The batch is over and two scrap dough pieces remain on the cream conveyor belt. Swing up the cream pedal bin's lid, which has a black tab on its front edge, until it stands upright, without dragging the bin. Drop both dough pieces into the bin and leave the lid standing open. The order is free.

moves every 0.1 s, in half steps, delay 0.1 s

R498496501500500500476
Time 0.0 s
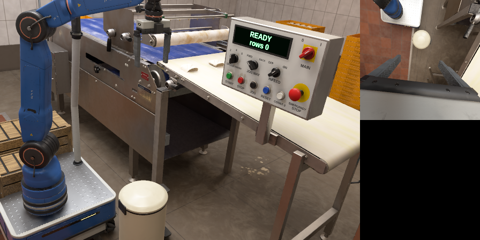C526 R474600575500600500577500563128

R501512504500496500500
R504534507500490500500
R507560512500484500500
R510582517500478500500
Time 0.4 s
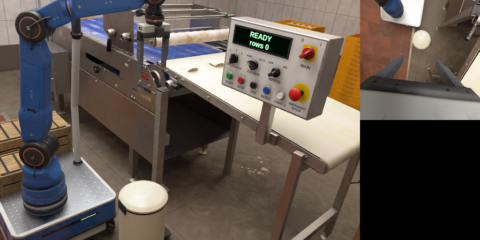C526 R476607576499600500573500568104

R513594520500474500500
R515598521501472498500
R514600518501472498500
R512600518501474498500
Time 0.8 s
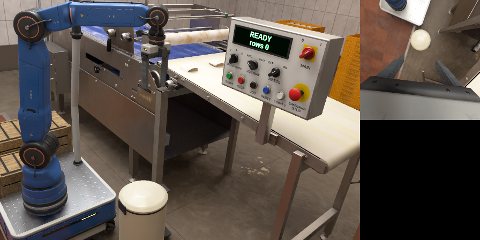C526 R479629580500600500558500582104

R513600520500474500500
R513600520500472500500
R514600518500472500500
R514598518501472498500
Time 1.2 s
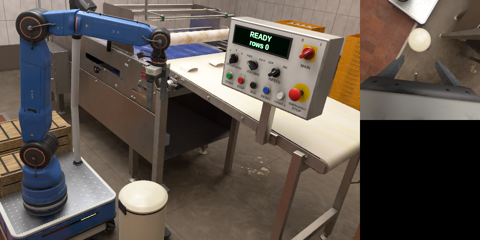C526 R482652584499600500540500592104

R513598520501474498500
R513600520501474498500
R513600520500472500500
R514600518500472500500
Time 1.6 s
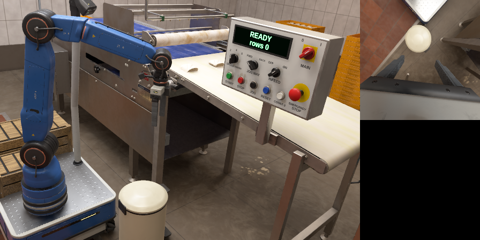C526 R485674588499600500520500598104

R514600518501474498500
R513598520501474498500
R513598520501472498500
R514600518500472500500
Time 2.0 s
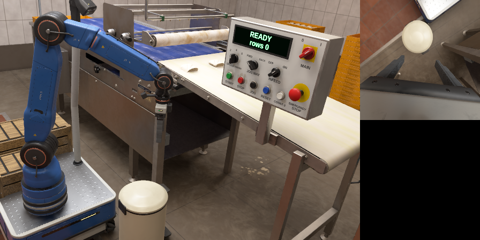C526 R488696592500600500500500600104

R514600518500474500500
R514600518501474498500
R514598518501472498500
R512600518501472498500
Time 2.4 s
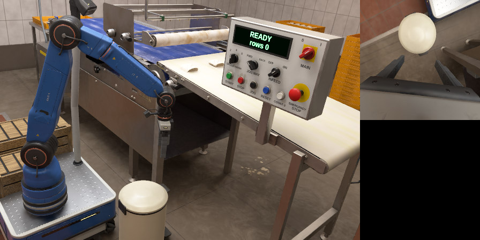C526 R492721596499600500477500597104

R514600518500474500500
R514598518500474500500
R514600518501472498500
R512600518501472498500
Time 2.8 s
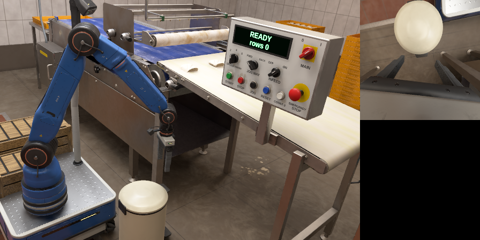C526 R495741599499600500460500592104

R512594518501474498500
R512584516501476498500
R509568513501482498500
R506550510501486498500
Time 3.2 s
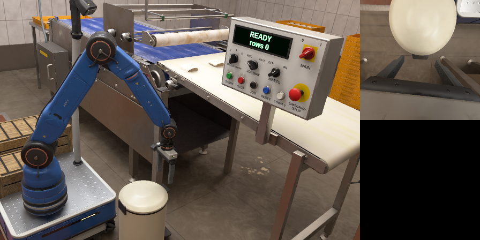C526 R497760603499600500444500583104

R505528505501492498500
R501510502
hold
R498494501500500500500
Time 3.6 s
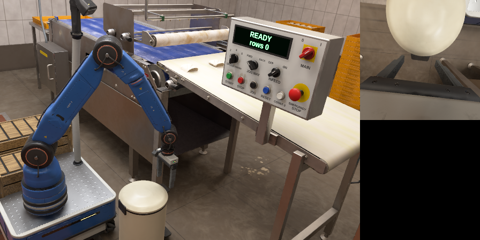C526 R498765604500600500441500581104

hold
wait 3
R498492499
hold
hold
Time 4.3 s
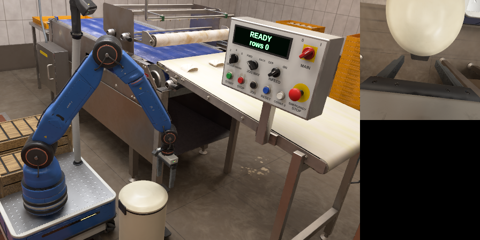C526 R498764604500600500441500581104

hold
R507514504500498500500
R514534508
R511550507
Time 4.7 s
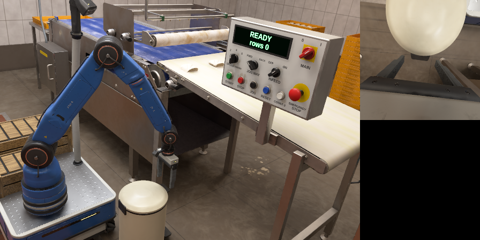C526 R499768604500600500441499581104

R503552503
R499542502
R500526500
R500512500
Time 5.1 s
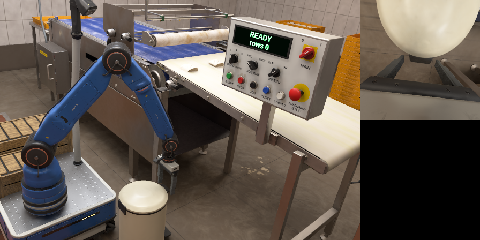C526 R500778605499600500441499580104

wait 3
R498496499500500500460
R498496499500500500460
R498496499498500499460
hold
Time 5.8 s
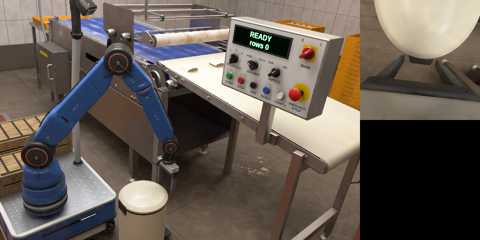C526 R500778605500600500441500580103

R499494502501500498460
R500496500501500498460
R500496500500500500490
R500496500500500500490
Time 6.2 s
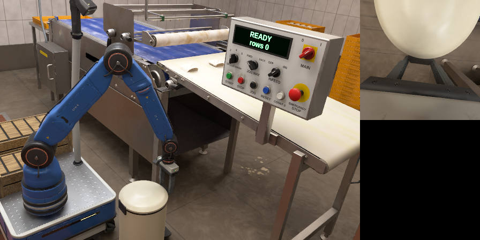C526 R500778605500600500441500580074

R500488500500500500490
R500476500502500499500
R498460499503500497500
R497444497504500495500
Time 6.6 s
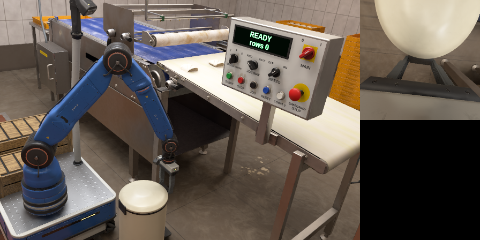C526 R500776605501600501441500580074

R491426493504500493500
R486410490507500491500
R480402484507500491500
R473402478505500491500
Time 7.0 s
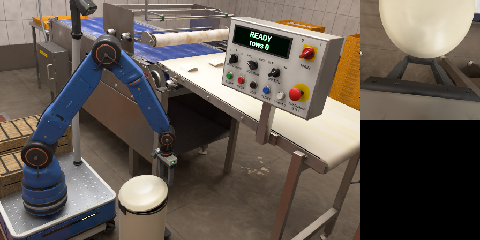C526 R498760603506600505440500580074

R468404474505500491500
R462408471505500489500
R458412466505500489500
R450416461505500491500
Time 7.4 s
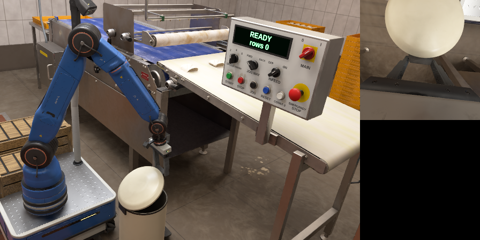C526 R491741598513599511440499580074

R447422458505500491500
R444428455505500489500
R439434452505500489500
R435438449505500491500
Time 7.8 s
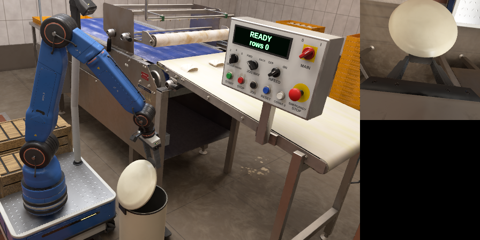C526 R477725588521596517440499580074

R434444446505500491500
R432452444505502491500
R429458443505502491500
R425458442505502491500
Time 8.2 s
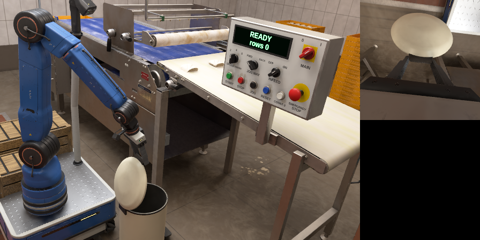C526 R464717579527594522440499580073

R428466445503502490500
R439478452502502492500
R454492464501502496460
R469500477501500498460
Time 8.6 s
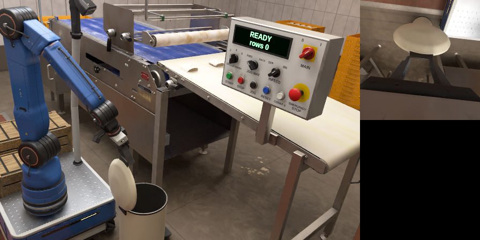C526 R451712568533591525440500580064

R484500489500500500460
R495498496500500500460
R500498500500500500460
R499498502
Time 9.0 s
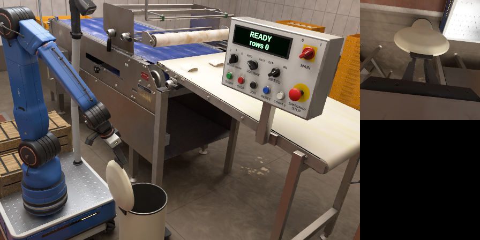C526 R448712566534591525440500580024

hold
R500496500
hold
R503488505500500500540
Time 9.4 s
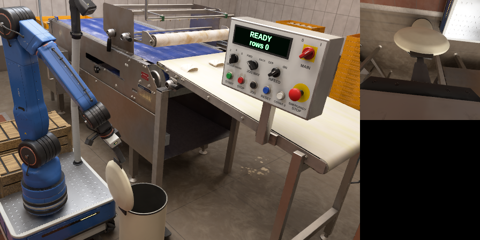C526 R448712566534591525440500580000

R506472510500500500540
R511450520500500500540
R519430530502500499540
R526418542502500499540
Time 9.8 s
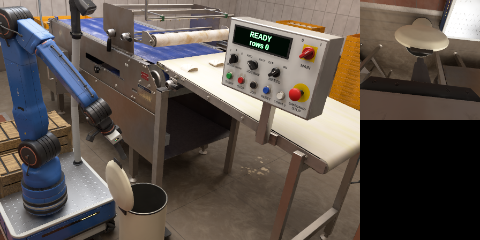C526 R450705569534591526440500580000

R529412552502500501540
R532410558502500501540
R534412563502500499540
R533416567504500499524
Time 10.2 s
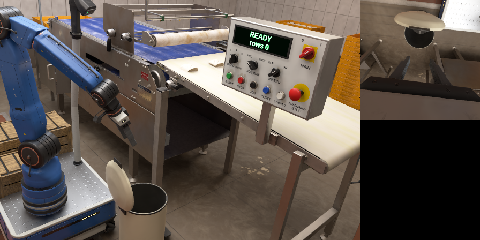C526 R456687579534590526441499581091

R533418569504500499500
R534420572
R536420574502500499500
R535422576504500499500
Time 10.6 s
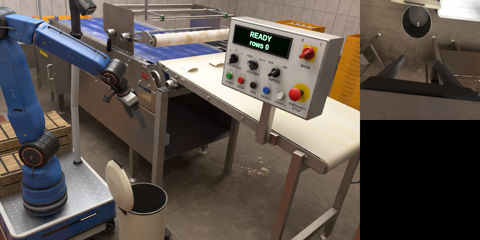C526 R465668596534590527441498581104

R535424576
R537428577
R536428579502500499500
R538430581
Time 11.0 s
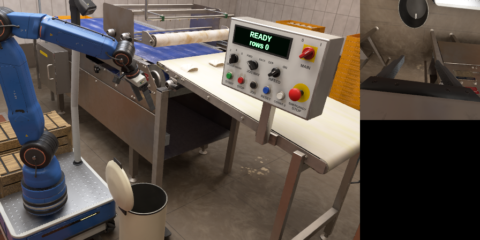C526 R471654610534590528441497581104

R540432581504500499500
R542436582
R542440582504500499500
R545442585
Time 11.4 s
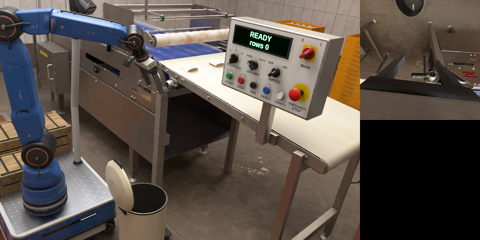C526 R480640627535589529442496581104

R546446587504500499500
R548450588505500497500
R550454589505500497500
R552458589506500500500
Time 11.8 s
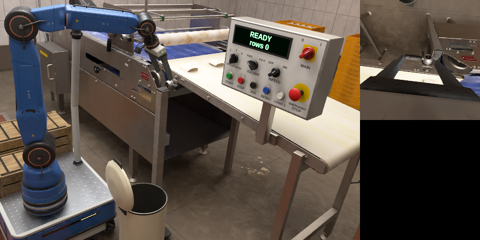C526 R491629645536588531442495581104

R554464592506502500500
R556468592507502498500
R557470593
R557476588505500497500
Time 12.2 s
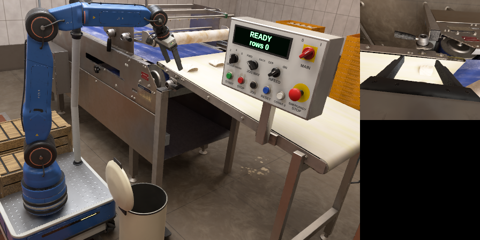C526 R503622664536587533443492582104

R552480581507500498500
R542484567
R531488552
R520490533502500499500
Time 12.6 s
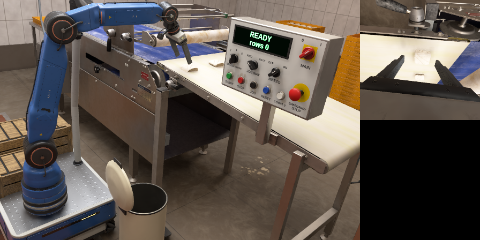C526 R514619680536586535443490582104

R508494515
hold
hold
hold
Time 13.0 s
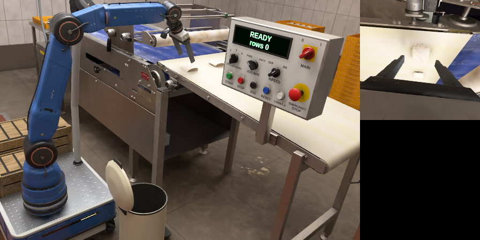C526 R516618683537586536443490582104

hold
hold
hold
R496496499
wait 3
R507516512
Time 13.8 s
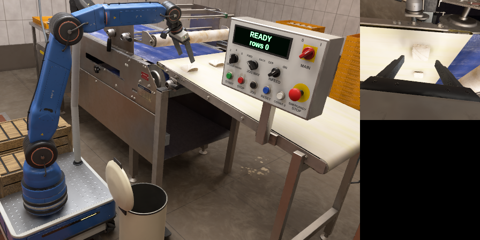C526 R516618683537586536443490582104

R519538522
R524554525
R521554522
R512544518
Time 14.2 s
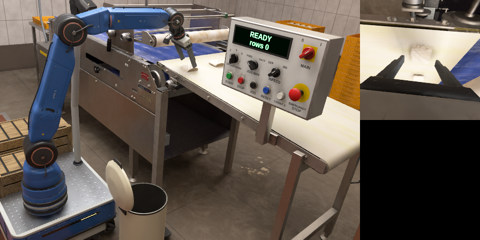C526 R521629688537586536443490582104

R505530512
R501514504
hold
hold
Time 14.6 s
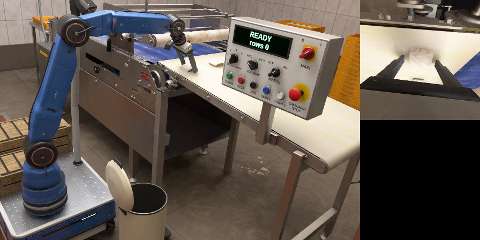C526 R522634689537586536443490582104

hold
R498496501500500500460
R498496501500500500460
R498496499500500500460
R498494499
hold
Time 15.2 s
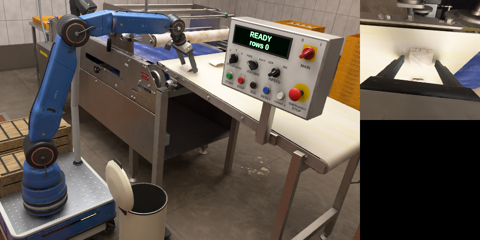C526 R522634689536586536443490582093

R498496501500500500465
hold
R498496499
hold
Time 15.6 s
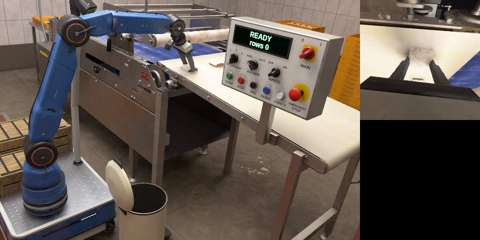C526 R522634689536586536443489582057

hold
hold
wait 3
R495484496501500498496
R492468492500500500509
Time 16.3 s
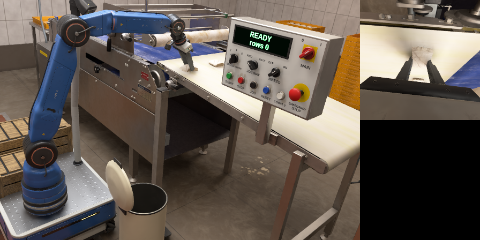C526 R522633689536586536443489582045

R486452482498500501500
R480446474495500503500
R464448459492500506497
R452456449492498508500
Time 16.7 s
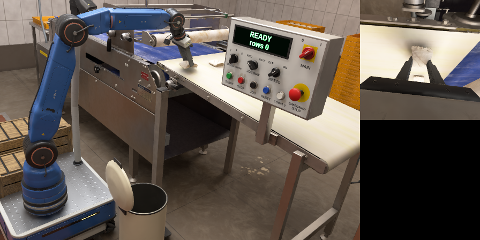C526 R519624685535587534443490582045

R451468451492498508500
R461480460492500508500
R479488478495500505500
hold
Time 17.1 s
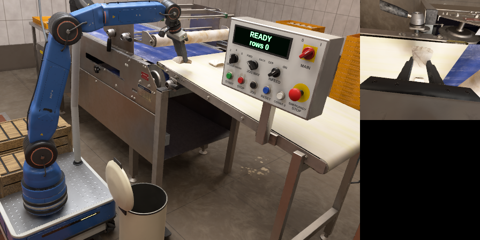C526 R510619675530591530443492582042

hold
R498496501
hold
hold
hold
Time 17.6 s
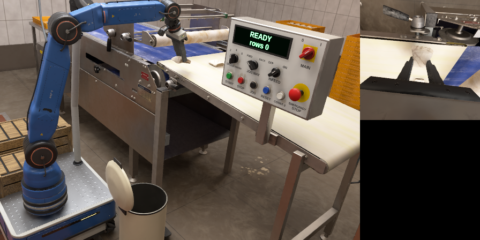C526 R510619675529591529443492582041

hold
R498496501
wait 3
R477492479497500503500
R456488455492498506500
R436490431489498509500
R427500420488498513500
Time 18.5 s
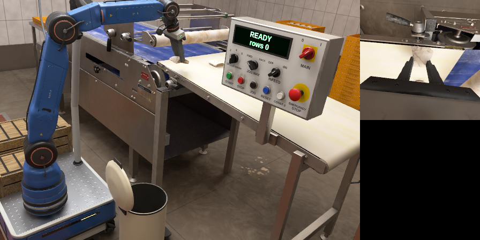C526 R504618669526593526443493582041

R424512415489498511500
R428526414487498511500
R434540415487498509500
R441552420489500509500
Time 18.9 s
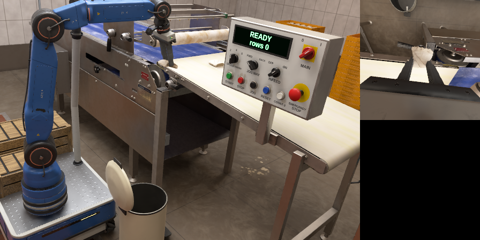C526 R489623650518596519442495581041

R448564424492500508500
R457574430492498508500
R464582436492498506500
R470588442494500507500
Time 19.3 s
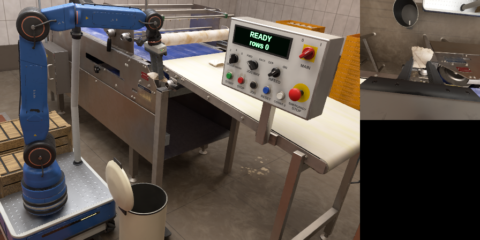C526 R479638634513598514441497581041

R476592446495500505497
R481596449493500504496
R486596455493500504509
R491598458495500505500
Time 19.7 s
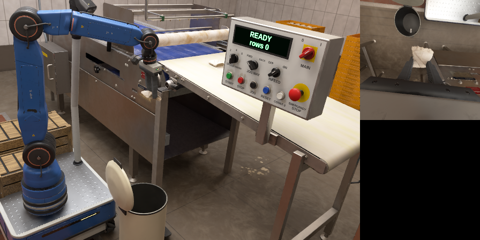C526 R474659623509599510441498581038

R492600461495498505497
R494602463495498505500
R497602466495500505500
R501602467495500503500
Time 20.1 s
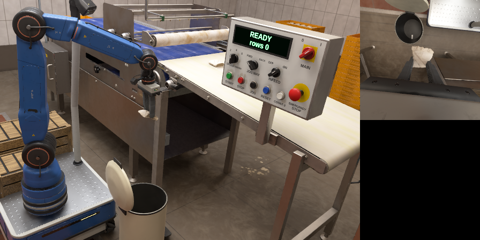C526 R472682614505600506441498581040

R501604467493500504500
R501604467493500504500
R502602469495498505500
R504602470495498505500
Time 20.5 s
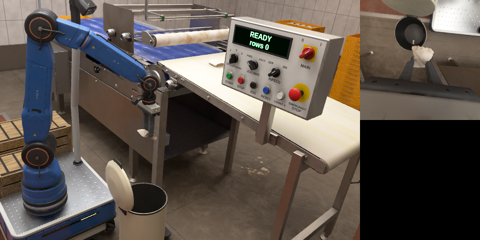C526 R473705607502600502441499581036

R504604470493500504500
R504604470493500502500
R502602469495500503500
R503602468497500503500
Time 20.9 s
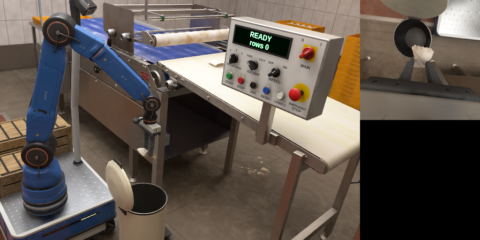C526 R474731600498600498440500580036

R502602469498500501500
R502602469498500501500
R503602468498500499500
R500602469
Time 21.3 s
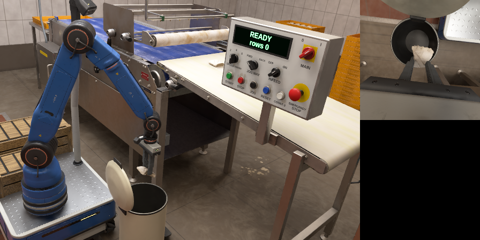C526 R475752594496600497440500580036

R498592470501500496500
R499580473504500495500
R500562479504500495500
R500544485504500495500
